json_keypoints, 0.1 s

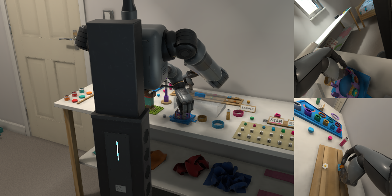R 649 -126 19, 2 1 -100, 65 76 1, 3, tips 16 31 107, 25 56 109, 6 45 63, -14 43 56. L 240 -192 39, -6 -7 -100, 72 68 -9, 0, tips 16 -35 123, 24 -54 125, 6 -45 64, -14 -43 56. Base. Camera -1179 -464 725, 88 29 -38, 30 -95 -3
{"right": {"points": [646.8, -126.8, 138.8, 641.2, -134.6, 18.7, 655.9, -117.4, 19.0], "thumb": [16.3, 31.2, 107.1], "index": [24.7, 55.8, 108.6], "middle": [5.6, 44.9, 63.3], "ring": [-13.6, 42.9, 56.2]}, "left": {"points": [246.2, -183.1, 158.3, 246.8, -185.3, 37.9, 232.3, -199.0, 39.8], "thumb": [15.9, -34.7, 123.4], "index": [24.1, -54.2, 125.2], "middle": [5.6, -45.2, 63.8], "ring": [-13.5, -42.5, 56.1]}, "base": [0.0, 0.0, 0.000]}

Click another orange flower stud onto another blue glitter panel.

{"right": {"points": [647.1, -126.6, 131.7, 641.0, -133.7, 11.6, 654.0, -118.5, 11.7], "thumb": [19.6, 46.1, 102.2], "index": [23.8, 43.3, 101.6], "middle": [5.6, 45.0, 63.4], "ring": [-13.6, 42.9, 56.1]}, "left": {"points": [248.5, -183.3, 157.9, 248.6, -185.5, 37.5, 234.1, -199.1, 39.4], "thumb": [19.5, -45.0, 120.2], "index": [23.1, -44.5, 121.3], "middle": [5.6, -45.3, 63.8], "ring": [-13.4, -42.2, 56.7]}}
